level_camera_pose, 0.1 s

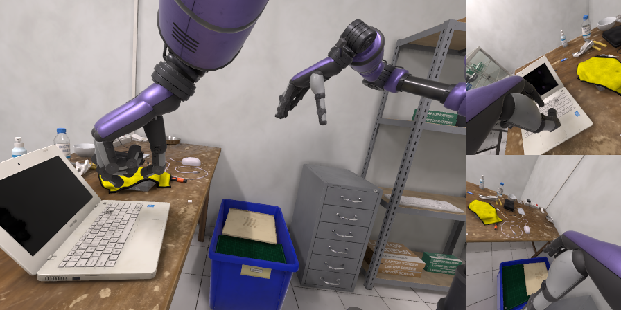R 284 17 952, 0 100 0, -70 0 72, 168, tips 26 -18 216, 37 182 218, 7 183 219, -22 184 213, -49 181 180. L -204 215 526, 12 99 11, 98 -14 17, 5, tips 59 -73 199, 29 -132 209, 10 -76 150, -17 -68 125, -37 -67 106. Camera 350, 3 22 97, 99 -13 0
R571504488500600500430500572168t500500500i500500500m500500500r500500500l500500500 L449554382512599511598486517005t500500500i500500500m500500500r500500500l500500500

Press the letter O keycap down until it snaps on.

L449554382512599511598486517054t556416450i513387467m496333552r484362578l478427577
